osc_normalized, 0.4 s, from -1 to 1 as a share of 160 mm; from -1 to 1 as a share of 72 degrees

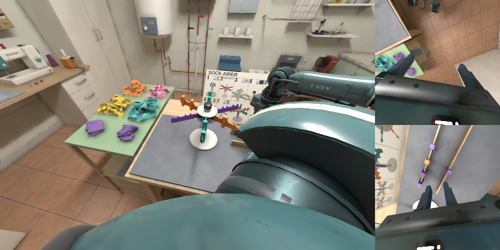R 187 -562 158, 0 1 -100, -95 30 0, 29. L 387 228 506, 0 0 -100, 0 100 0, 110. Base. Head -42 44. Camera 90 -55 544, 54 -48 -69, -67 -74 0

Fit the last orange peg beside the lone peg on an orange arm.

[0.011, -0.302, -0.355, -0.001, 0.003, -0.422, 0.48, 0.000, 0.000, 0.000, 0.000, 0.000, 0.000, -1.00, 0.000, 0.000, 0.000, 0.000, 0.000]
